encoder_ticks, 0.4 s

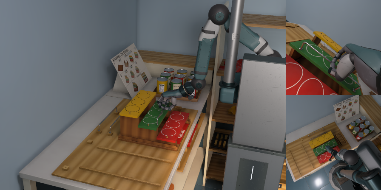R joints -103 44 130 -51 9, -72 491 146, -17 30 -94, -8 95 31, 0, tips 18 38 105, 19 52 107, 6 45 63. Torso joints 805. Base. Camera -1661 55 969, 86 30 -41, 33 -94 1
879,2554,3532,1472,2156,0,18,38,105,19,52,107,6,45,63,805,0,0,2048

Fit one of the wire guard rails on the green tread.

880,2549,3537,1472,2156,4,18,31,105,18,60,107,6,44,64,805,0,0,2048
